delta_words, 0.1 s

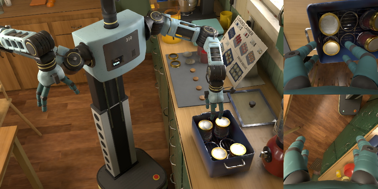R -352 671 802, 0 100 0, 77 0 64, 112, tips 19 -66 131, 19 66 131, -19 66 131, -19 -66 131. L 264 988 1008, 1 100 -4, 9 -4 -100, 62, tips 19 39 131, 19 -39 131, -19 -38 131, -19 38 131. Base. Camera 2081, -5 65 76, 100 8 0

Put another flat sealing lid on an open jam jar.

R right 1 near 1 tipaway 0 L right 1 near 1 close 1t500500500i500500500m500501500r500500500 B459529500
